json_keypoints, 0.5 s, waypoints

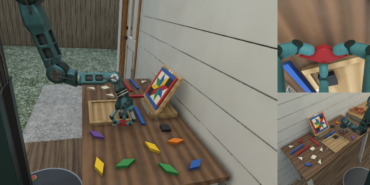R 466 -129 865, 0 0 -100, -61 79 0, 39, tips 0 -27 136, 23 13 136, -25 14 136. Base. Camera 226 -930 1431, 33 85 -42, 94 -32 9
{"arm": {"points": [465.6, -129.0, 985.0, 483.8, -152.0, 865.0, 448.1, -105.5, 865.0], "thumb": [0.0, -27.3, 135.8], "index": [23.3, 13.5, 136.3], "middle": [-24.7, 14.3, 136.3]}, "base": [0.0, 0.0, 0.000]}

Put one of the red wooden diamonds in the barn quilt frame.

{"arm": {"points": [455.1, -19.1, 990.0, 455.1, -41.5, 870.1, 455.5, 2.3, 869.9], "thumb": [0.0, -26.0, 135.0], "index": [20.4, 11.5, 134.8], "middle": [-20.6, 11.2, 134.0]}}
